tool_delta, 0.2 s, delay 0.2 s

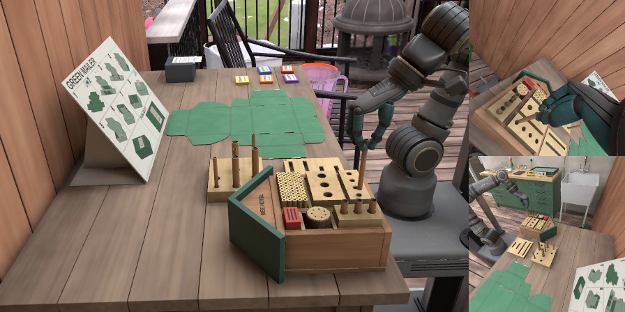R 216 345 647, -1 100 1, -100 -1 -2, 2, tips 14 31 105, 18 46 105, 4 46 106. Base. Camera 1400, -2 49 87, 100 3 0

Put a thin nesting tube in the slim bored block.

R504500503500500501498t500502499i500499500m499498500
